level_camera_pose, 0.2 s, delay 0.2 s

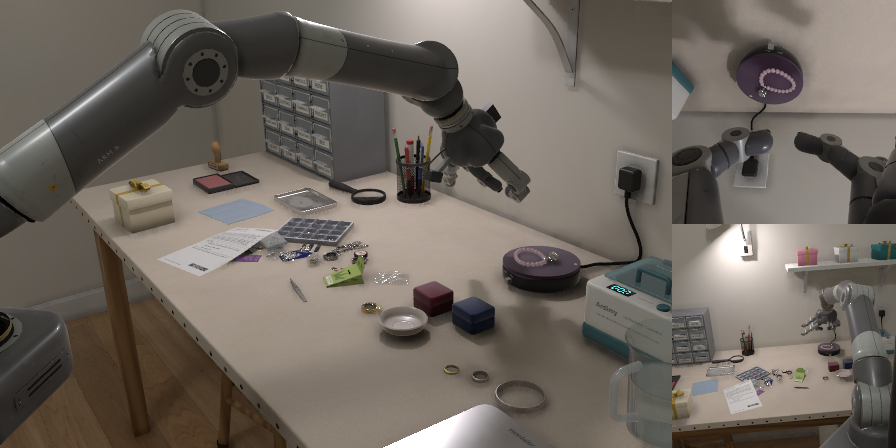R 272 445 1259, 52 81 27, -46 0 89, 22, tips 0 -24 158, 30 124 158, 0 21 161, -30 117 164. Camera 616, -2 36 93, 100 5 0
R568611565552581527454500589022t500500500i500500500m500500500r500500500

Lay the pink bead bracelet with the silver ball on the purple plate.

R566609564551582526454500589022r500509493
